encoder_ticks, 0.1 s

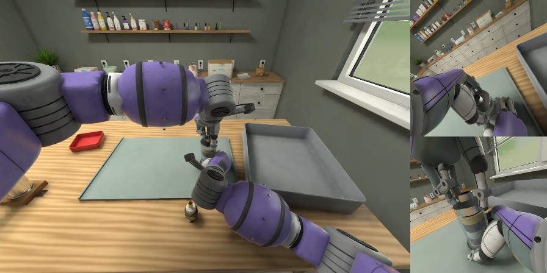R joints 68 18 -64 105 -15 -89 129, 589 -4 30, 64 40 -65, 60 -80 10, 57, tips 16 10 124, 24 77 126, 7 87 125, -10 43 56. L joints 127 15 -100 90 63 -84 93, 588 -7 124, 0 0 -100, -96 -27 0, 51, tips 16 -13 124, 24 -78 125, 7 -79 125, -10 -40 61. Torso joints 417. Base. Head 1 35. Camera 179 1 435, 81 1 -58, 1 -100 0
2823,2253,1323,3247,1875,1039,3521,57,16,10,124,24,77,126,7,87,125,-10,43,56,3495,2219,915,3067,2760,1096,3107,51,16,-13,124,24,-78,125,7,-79,125,-10,-40,61,417,0,0,2048,2056,2451

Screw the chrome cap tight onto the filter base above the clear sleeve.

2823,2252,1320,3241,1874,1041,3520,42,15,37,120,23,64,123,6,72,123,-10,42,56,3475,2310,940,3116,2770,1270,2816,37,16,-31,121,23,-70,124,6,-70,123,-10,-40,58,417,0,0,2048,2056,2450
